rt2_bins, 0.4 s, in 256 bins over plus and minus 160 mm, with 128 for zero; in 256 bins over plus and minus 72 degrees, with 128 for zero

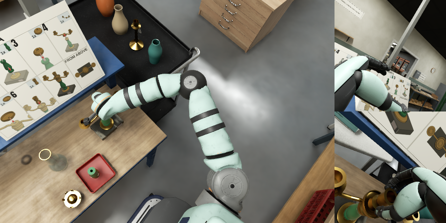R 574 -234 1084, -1 0 -100, 90 -44 -1, 33, tips 13 17 105, 20 63 105, 5 63 105. L 432 229 1434, -3 -100 -6, -96 4 -27, 81, tips 13 10 103, 18 -89 104, 3 -89 105. Base. Camera 188 -22 1952, 17 -39 -91, -80 -59 11

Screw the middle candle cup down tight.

0 128 128 128 128 128 205 151 128 128 128 128 127 128 128 127 128 128 128 128 128 128 128 0 128 128 128 128 128 128 128 128 128 128 128 128
